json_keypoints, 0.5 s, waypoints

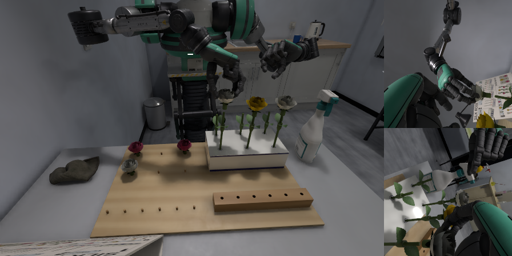R 482 41 1073, 42 7 -91, -17 99 0, 43, tips 15 18 124, 25 76 125, 6 76 125, -10 43 56, -22 42 51. L 416 197 1108, 73 -52 -45, 25 81 -53, 10, tips 15 -29 124, 15 -65 125, 6 -43 74, -10 -40 66, -22 -39 59. Base. Camera 961 -97 1272, -84 6 -54, 9 100 -3
{"right": {"points": [431.7, 32.4, 1181.6, 487.2, 9.6, 1073.0, 476.6, 71.6, 1072.8], "thumb": [15.4, 18.0, 124.2], "index": [24.8, 75.6, 125.4], "middle": [6.0, 76.1, 125.2], "ring": [-10.5, 43.3, 55.8], "little": [-22.2, 41.9, 51.2]}, "left": {"points": [329.0, 259.5, 1161.6, 420.1, 209.6, 1099.6, 412.7, 185.2, 1115.8], "thumb": [14.7, -28.8, 123.9], "index": [14.9, -65.0, 125.4], "middle": [6.5, -43.2, 73.9], "ring": [-9.8, -40.0, 65.9], "little": [-21.5, -39.4, 59.3]}, "base": [0.0, 0.0, 0.000]}

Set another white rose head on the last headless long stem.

{"right": {"points": [431.5, 31.0, 1174.0, 485.7, 15.4, 1065.3, 477.6, 63.1, 1065.2], "thumb": [17.3, 49.2, 115.2], "index": [21.9, 59.3, 121.4], "middle": [5.9, 59.3, 120.1], "ring": [-10.7, 43.6, 55.5], "little": [-21.5, 41.1, 51.0]}, "left": {"points": [329.0, 259.4, 1161.6, 420.1, 209.3, 1099.8, 412.8, 185.3, 1115.6], "thumb": [14.7, -29.0, 123.9], "index": [14.6, -65.2, 125.3], "middle": [6.4, -43.3, 74.1], "ring": [-9.8, -40.0, 66.0], "little": [-20.9, -39.7, 58.4]}}
